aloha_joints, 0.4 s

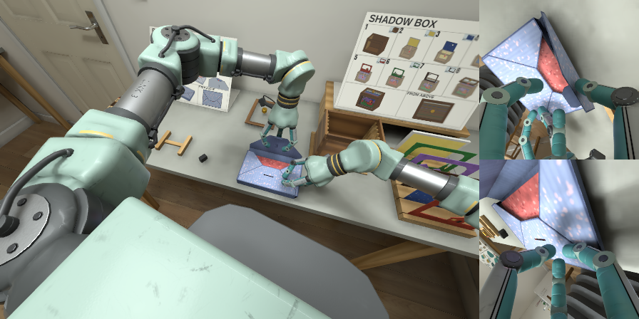R joints 74 26 -97 95 -88 54 -5, 442 48 44, -19 65 -74, -73 -59 -33, 11, tips 0 -14 146, 12 7 147, -12 6 147. L joints 94 26 -104 85 -108 96 38, 525 127 104, -13 -2 -99, 97 18 -13, 47, tips 0 32 147, 27 -16 147, -27 -16 147. Torso joints 358. Base. Head 29 53. Camera 92 36 584, 52 29 -81, 48 -88 0
[1.638, 0.448, -1.821, 1.485, -1.881, 1.683, 0.670, 0.33, 0.000, 0.032, 0.147, 0.027, -0.016, 0.147, -0.027, -0.016, 0.147, 1.298, 0.459, -1.687, 1.662, -1.530, 0.935, -0.079, 0.08, 0.000, -0.014, 0.146, 0.012, 0.007, 0.147, -0.012, 0.006, 0.147, 0.358, 0.000, 0.000, 0.000, 0.501, 0.932]

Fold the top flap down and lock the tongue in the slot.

[1.618, 0.507, -1.801, 1.751, -1.932, 1.654, 0.896, 0.33, 0.000, 0.032, 0.146, 0.027, -0.016, 0.147, -0.027, -0.016, 0.147, 1.297, 0.458, -1.687, 1.660, -1.530, 0.934, -0.080, 0.09, 0.000, -0.014, 0.146, 0.014, 0.008, 0.148, -0.012, 0.007, 0.147, 0.358, 0.000, 0.000, 0.000, 0.500, 0.932]
